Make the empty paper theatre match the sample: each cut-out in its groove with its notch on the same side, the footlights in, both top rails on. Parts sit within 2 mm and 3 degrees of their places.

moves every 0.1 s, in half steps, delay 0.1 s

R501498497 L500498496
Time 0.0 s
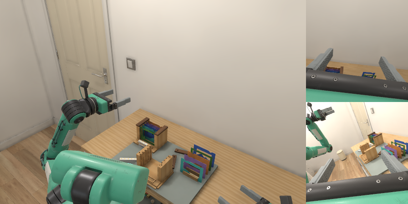C530 R566666382444507582581522554110e580736282 L466620473572506569570494428110e384696455

R501494497 L500494496
R498484497e500484500 L500482496e500484500
R498468497e497468499 L498466497e502470499
R500454496e498456501 L498452497e500456500
R500446496e505452504 L500446496e495444503
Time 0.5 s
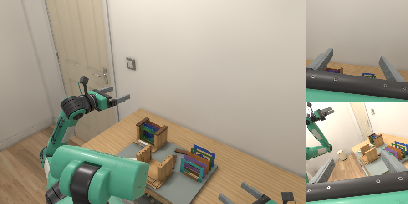C530 R566660382444507582581522554110e580732282 L466615473572506569570494428110e383692455

R499448498e506454506 L500448496e495446503
R499454498e502458503 L501454497e498454501
R501456497e500458500 L501456497e500458500
R500456496e500458500 L498456497e500458500
R500458496e500460500 L498456497e500460500
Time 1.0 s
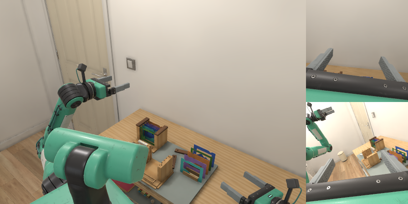C530 R566648382444507582581522554110e581720283 L466603473572506569570494428110e383679455

R500460496e498460501 L500458496e500460500
R501460497e497460499 L500460496e501462497
R499470498e491466496 L500470496e506478494
R498486497
hold
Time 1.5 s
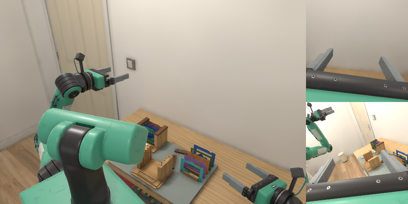C530 R566638382444507582581522554110e580709283 L466593473572506569570494428110e383669455

hold
hold
hold
hold
B501504501
B502511502
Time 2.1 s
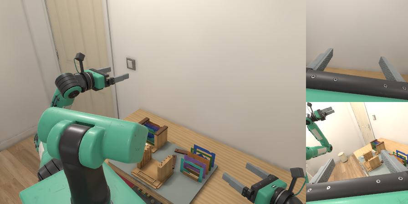C530 R566639382444507582581522554110e580709282 L466594473572506569570494428110e384669455

B503520504
B504529506
B505538508
B506545510
B508551511
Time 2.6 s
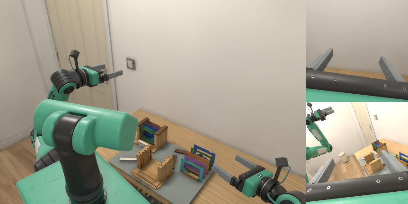C530 R559639394442507581580522555110e574709295 L457593483571506571571494430110e374669464

B509557512
B509562513
B509566514
B509568515
B509570515
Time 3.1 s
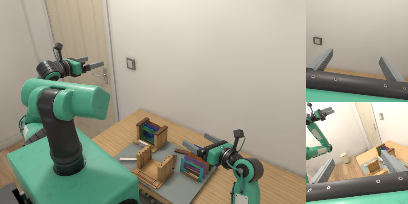C530 R537639425439507579578522559110e557709327 L432594510567506574574494433110e350669486

B510570515
B510569515
B509567515
B509563513
B509560513
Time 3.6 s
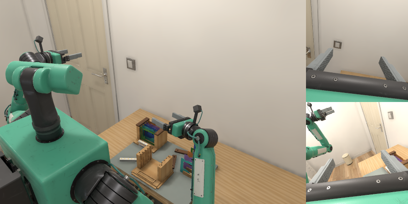C530 R509639461434507575574522563110e535709363 L399594540563506577578494437110e320669511

B508553512
B507547510
B506540508
B504533507
R503498493 B503525506
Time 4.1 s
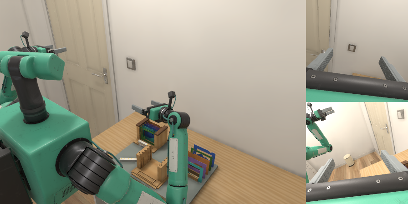C530 R488639487431507572572522566110e518709390 L375594561560506580580494440110e296669529

B502515503
B501507501
hold
hold
hold
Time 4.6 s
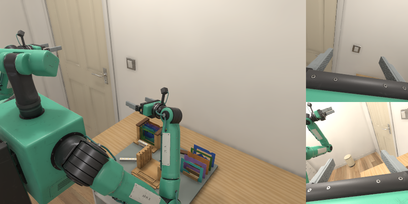C530 R482639493430507571571522567110e513709396 L368593565559506581581494441110e290669533

hold
R504504500499508498500
R517514497497518495500
R534526494492534491500
R547536493488548488492 L502496492
